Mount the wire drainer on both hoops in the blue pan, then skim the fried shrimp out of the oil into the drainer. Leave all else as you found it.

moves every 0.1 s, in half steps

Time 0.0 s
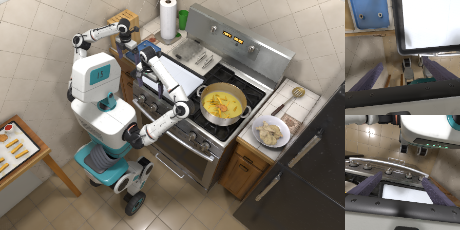C555 R471771480500600500420500560128e513739430 L433785551500600500580500440128e367752556

hold
R500496500 L500496500
R500488500e500488500 L500488500e500488500
R500476500e500474500 L500476500e500474500
R500466500e502464499 L500464500e500464500
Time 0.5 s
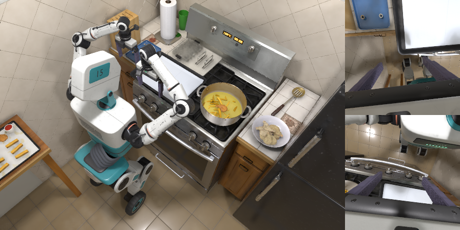C555 R471767480500600500420500560128e513736430 L433781551500600500580500440128e367749556

R500456500e500458500 L500456500e502458499
R500446500e497454502 L500448500e503454498
R500448500e497456502 L500448500e502454496
R500460500e500460500 L500458500e500458500
R500464500e502460499 L500464500e498460501
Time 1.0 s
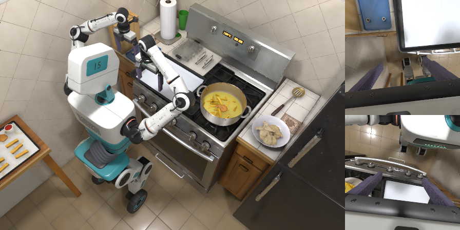C555 R471754480500600500420500560128e513724430 L433768551500600500580500440128e367737556

R500460500e500460500 L500462500e498460501
R500458500e500460500 L500458500e500460500
R500458500e500460500 L500458500e502460499
R500462500e500460500 L500462500e500460500
R500462500e500460500 L500462500e500460500
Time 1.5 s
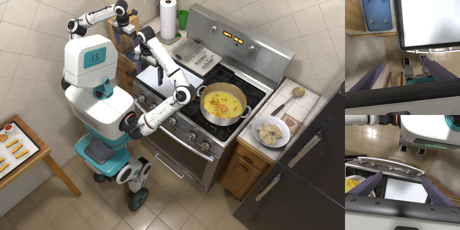C555 R471743480500600500420500560128e513713430 L433757551500600500580500440128e367726556

R500462500e502460499 L500460500e500460500
R500460500e500460500 L500460500e500460500
R500460500e500460500 L500460500e500460500
R500460500e500460500 L500460500e500460500
R500462500e500460500 L500462500e500460500
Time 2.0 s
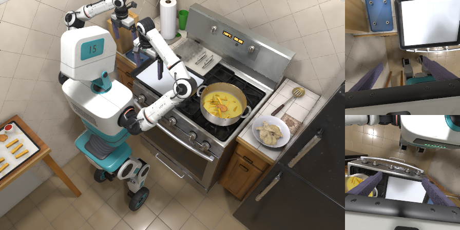C555 R471732480500600500420500560128e513702430 L433746551500600500580500440128e367715556

R500466500e502462499 L500466500e498462501
R500472500e505464497 L500472500e496466505
R500484500e503478498 L500484500e498480504
hold
hold
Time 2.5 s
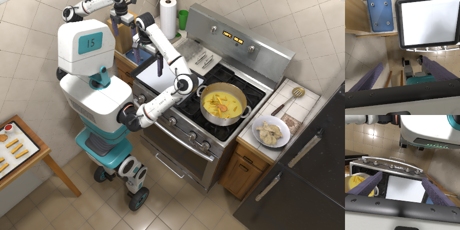C555 R471727480500600500420500560128e513695430 L433741551500600500580500440128e367708556

hold
hold
hold
B500500503
B501500508
B501500514
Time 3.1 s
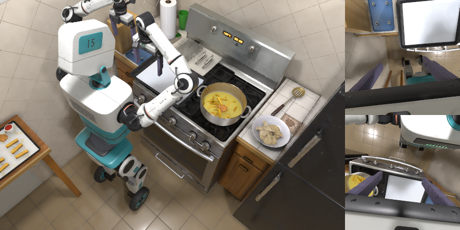C555 R471727481500600500419500559128e514695431 L432741551500600500581500441128e366708556

B501500520
L498500501 B501500526
B502500532
B503500537
R499500503 B503500542
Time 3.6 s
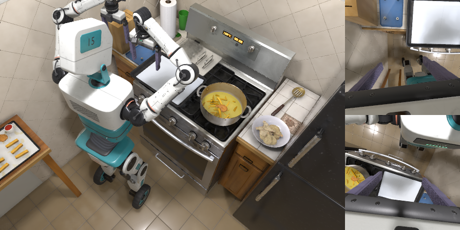C555 R466727490500600500413500549128e515695443 L420741555500600500587500452128e354708552

B503500548
B504500553
B504500558
L498500501 B504501562
B504501566
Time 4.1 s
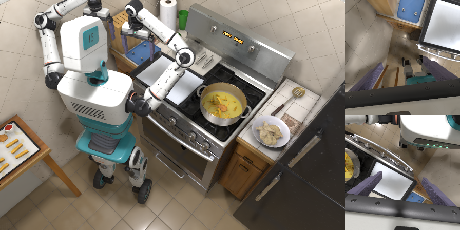C555 R456727505500600500404500529128e514695468 L396741558500600500596500472128e334708541

B505500569
B505500572
B505500576
B505500579
B505501580
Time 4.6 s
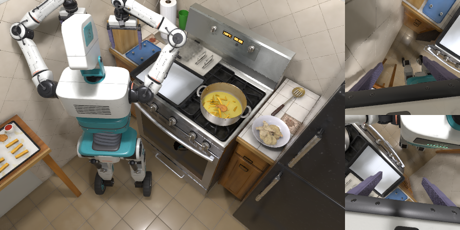C555 R438727519500600500400500500128e504695501 L366741553500600500600500500128e311708520

B505501582
B505500583
B506500584
B506501585
B506501585
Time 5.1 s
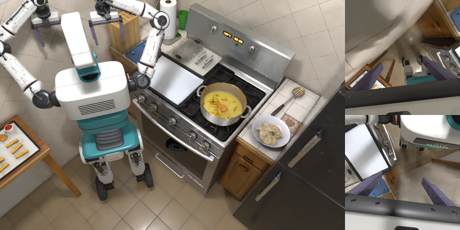C555 R414727529500600500405500469128e483695532 L335741539500600500595500532128e293708490

B505500584
B505500583
B505500582
B506500580
B505501578
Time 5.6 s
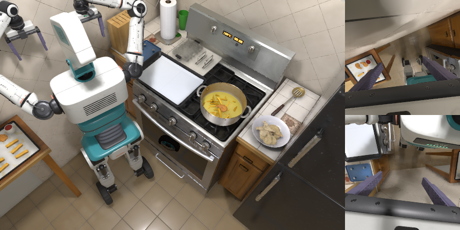C555 R391727531500600500418500443128e453695555 L313741518500600500582500557128e286708456

B505501576
B505500573
B505500569
B504500565
B504500561
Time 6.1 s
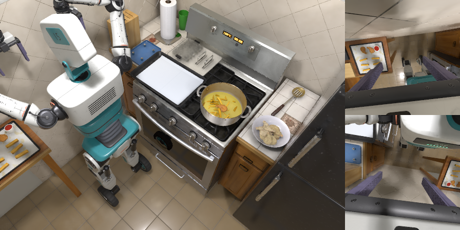C555 R368727526500600500438500422128e423695567 L297741491500600500562500579128e289708426

B504500557
B503501552
B503501547
B503500542
L501500502 B503500537
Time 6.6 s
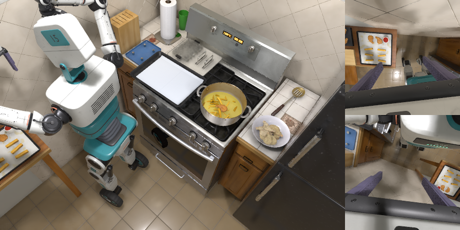C555 R354727520500600500453500412128e400695569 L291741471500600500546500589128e295708406

R501500502 B502500531
B501500525
B501500519
B501500514
R501500502 L499500503 B501500508
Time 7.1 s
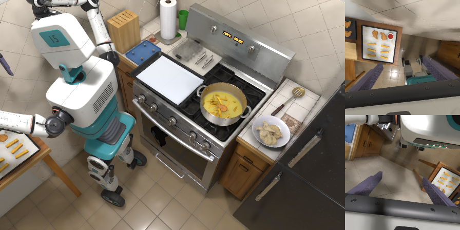C555 R349727516500600500460500408128e389695569 L290741463500600500539500592128e300708398

B499500500
B495500490
B489500478
B484500466
B478501455
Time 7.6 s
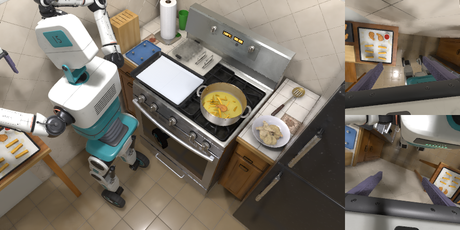C555 R359727518500600500454500411128e399695568 L295741470500600500546500589128e300708402

R503500501 L504498502 B474501445
B470502437
B467502431
L500500500 B465502427
B464503424
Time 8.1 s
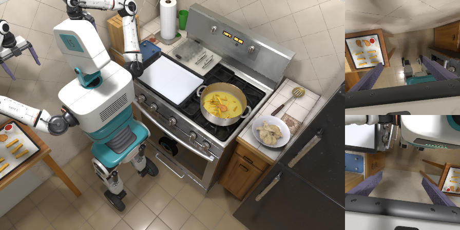C555 R390727518500600500433500426128e440695557 L317741488500600500567500574128e304708420

B463503423
R500500500 B464502425
B466502428
B468502433
B472502441
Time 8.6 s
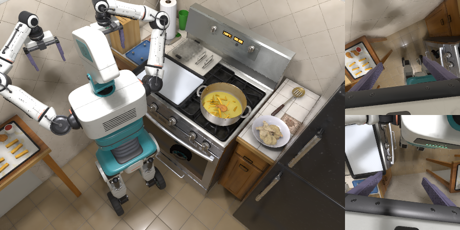C555 R423727508500600500415500447128e482695532 L344741499500600500585500553128e313708438

B476501450
B481501460
B486501471
R496500500 L497502499 B492500482
R496500500
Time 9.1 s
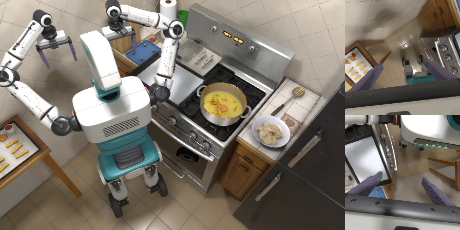C555 R435727501500600500410500457128e500695515 L355741502500600500590500543128e319708446

hold
L498500501
hold
hold
R500500500
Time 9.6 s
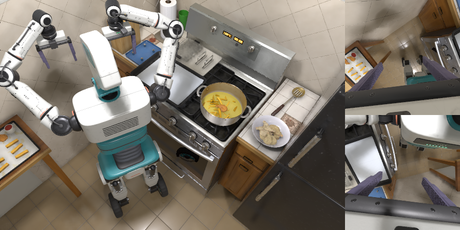C555 R435727502500600500410500457128e500695515 L355741502500600500590500543128e319708445

hold
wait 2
R538536517489522509494e571526498
R577572534477542516500e634568503
R596586541473550521500e647602502
R591584542473550521500e635618489
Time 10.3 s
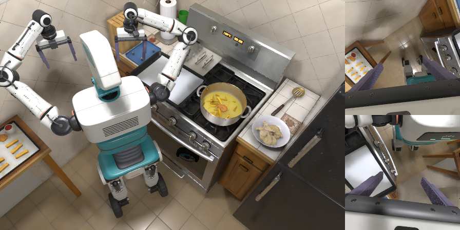C555 R445737507491599490403489477122e522708516 L355741502500600500590500543128e319708445

R588580539473550518500e621622469
R589576541474550515500
R596570546478552513500
R601562550480552509500
R602554552482554506500
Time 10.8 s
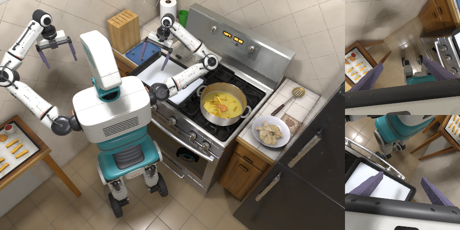C555 R473760520464590477410473534122e549741503 L355741502500600500590500543128e319708445

R602546552486554504500
R597536548488550500500
R591526544489544497500
R589522545491544496500e516508460
R598520549492548493500e518488455
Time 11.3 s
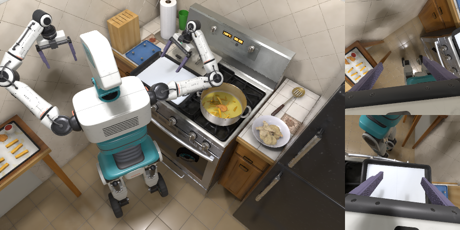C555 R498769533453587484436479573122e557755489 L355741502500600500590500543128e319708445

R611520556491554492500e513486462
R613522559492556493500e511484471
R609526564492556498500e508474474 Le501500502
R603528565494556501500e505476485
R597530566495554503500e499488498
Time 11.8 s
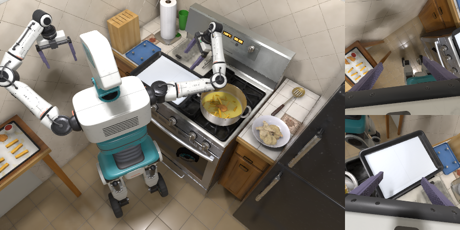C555 R528776549451587501481489597122e559750481 L355741502500600500590500543128e319708445

R586534568495554507500
R577540569498552513500
R569540571502550515500
R563542572504550519500
R558544575503550521500
